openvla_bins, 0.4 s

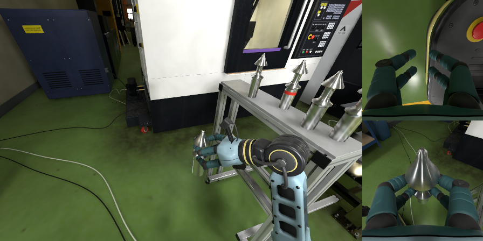R 63 89 455, -67 10 74, 64 -44 63, 15, tips 19 -15 129, 19 15 129, -19 24 129, -19 -23 129. L -236 872 532, -1 83 56, 100 1 0, 22, tips 18 19 131, 19 -19 131, -19 -19 131, -19 19 131. Base. Head 0 34. Camera 1313, 0 -82 -57

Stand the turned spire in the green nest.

128 128 128 128 128 128 0 128 128 128 128 128 128 128 128 128 128 128 128 128 128 128 128 128 128 50 128 128 128 128 128 128 128 128 128 128 128 128 86 96 137 128 128
